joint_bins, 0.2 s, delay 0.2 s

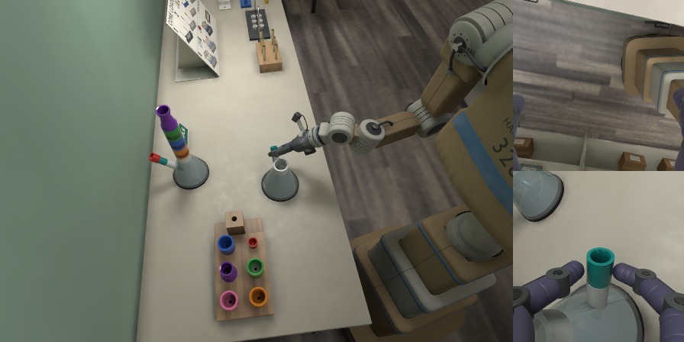R joints -13 6 0 116 39 -55 123, 383 -443 101, 62 -41 -67, -78 -45 -44, 24, tips 0 -21 146, 0 20 146. L joints 154 4 120 75 84 69 -65, 336 465 527, 0 0 -100, 0 -100 0, 126, tips 0 75 146, 0 -74 147. Torso joints 584. Base. Camera 594 71 888, -14 -51 -85, -94 34 -5

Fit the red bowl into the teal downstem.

126 128 126 135 136 125 119 81 128 126 128 128 130 128 128 128 128 128 128 128 128 255 128 128 128 128 128 128 128 128 128 128
